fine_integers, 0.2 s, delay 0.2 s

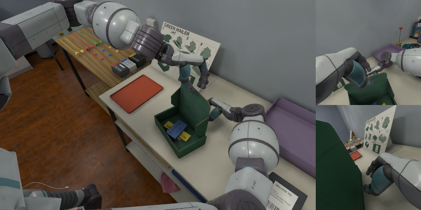R 731 -30 61, -64 43 -64, 56 83 0, 37, tips 22 29 154, 30 86 155, 6 86 155. L 674 -45 303, 7 -35 -94, -99 8 -11, 21, tips 22 -37 153, 30 -79 154, 6 -79 155. Base. Camera 295 -381 778, 33 57 -75, 81 -58 -7
73108,-3041,6098,-6674,-21816,-3184,3661,2165,2901,15360,2977,8602,15463,635,8604,15486,67421,-4455,30326,19605,-21697,4597,2146,2159,-3741,15342,2979,-7910,15423,620,-7945,15492,0,0,0

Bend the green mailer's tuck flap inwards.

73117,-3034,6083,-6674,-21814,-3181,3662,2151,2862,15354,2980,8601,15465,638,8554,15472,68254,-4529,27267,19149,-21814,4115,852,2165,-4503,15348,2979,-7249,15512,620,-7218,15500,7,2,0
